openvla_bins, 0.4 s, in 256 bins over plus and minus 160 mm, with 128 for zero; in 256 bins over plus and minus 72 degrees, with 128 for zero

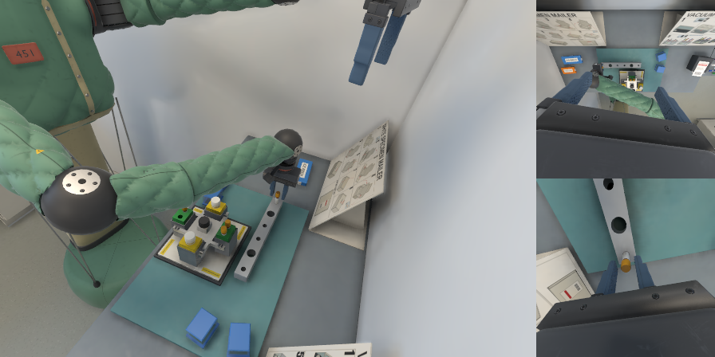R 34 52 906, -10 73 68, -93 -31 19, 31. L 158 -174 402, -11 73 68, -56 52 -65, 110. Base. Camera 740, 11 -72 -68

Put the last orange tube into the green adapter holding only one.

128 128 127 128 128 128 24 128 128 128 128 128 128 255 128 128 128
